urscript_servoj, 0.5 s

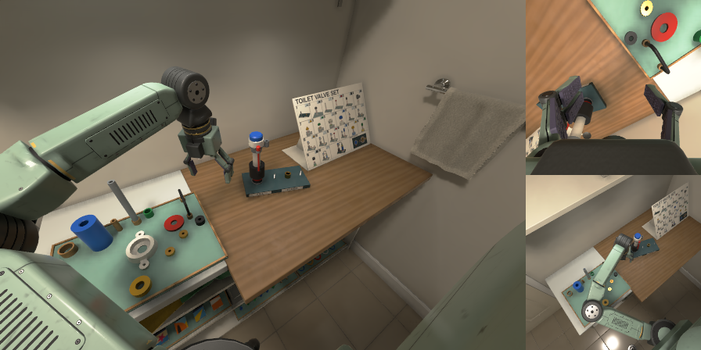R joints -39 106 73 104 73 96 -28, 684 -150 974, 8 -7 -99, 67 74 0, 96. Torso joints 603. Base. Camera 229 -44 1342, 65 -40 -64, -52 -85 0
servoj([-0.6726, 1.8559, 1.2724, 1.8215, 1.2678, 1.6772, -0.4889])
rq_move(52)
set_torso([0.603])
set_base([0.000, 0.000, 0.0000])

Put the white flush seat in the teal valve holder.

servoj([-0.9326, 1.7825, 1.3049, 1.9366, 1.2967, 1.6891, -0.4117])
